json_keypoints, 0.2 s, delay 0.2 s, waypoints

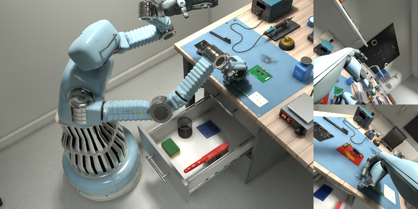R 733 128 479, -13 -13 -98, 68 71 -18, 21, tips 16 53 128, 24 90 123, 6 90 123, -12 76 105, -24 80 102. L 587 193 788, 63 -77 10, -75 -64 -16, 108, tips 16 -23 126, 25 -155 127, 7 -155 127, -11 -156 122, -28 -156 103. Camera 713 -888 1575, -20 59 -78, 98 20 -10
{"right": {"points": [748.3, 143.6, 596.7, 719.1, 113.2, 482.5, 747.0, 142.0, 475.0], "thumb": [16.2, 52.7, 127.8], "index": [23.6, 89.9, 123.2], "middle": [6.2, 90.0, 123.0], "ring": [-11.5, 76.1, 104.8], "little": [-23.7, 80.4, 101.7]}, "left": {"points": [511.9, 285.5, 775.9, 539.1, 152.3, 777.7, 635.6, 233.8, 798.6], "thumb": [16.1, -22.8, 126.3], "index": [24.9, -155.3, 127.3], "middle": [6.5, -155.1, 127.3], "ring": [-11.3, -155.8, 122.5], "little": [-27.9, -155.7, 103.1]}}

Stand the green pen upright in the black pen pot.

{"right": {"points": [746.7, 143.1, 586.9, 718.9, 113.1, 472.3, 747.2, 142.1, 465.2], "thumb": [16.2, 53.3, 127.8], "index": [23.6, 90.4, 123.2], "middle": [6.1, 90.5, 123.3], "ring": [-11.6, 71.2, 100.0], "little": [-21.6, 76.3, 99.1]}, "left": {"points": [511.6, 285.2, 775.8, 538.9, 151.9, 777.5, 635.3, 233.4, 798.6]}}
